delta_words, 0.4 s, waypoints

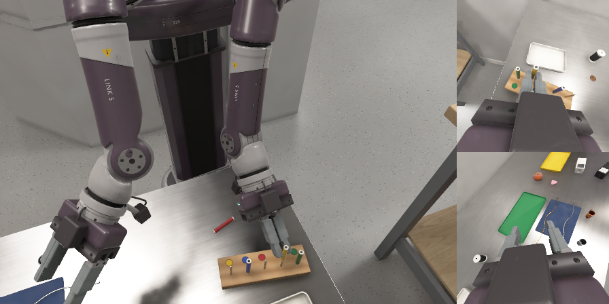R -258 530 173, -48 58 -66, -81 -1 58, 57. L 93 636 276, 33 58 -75, -91 0 -40, 8. Camera 712, -1 78 63, 100 1 0

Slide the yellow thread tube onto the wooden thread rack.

R right 0 L left 1 down 23 close 8
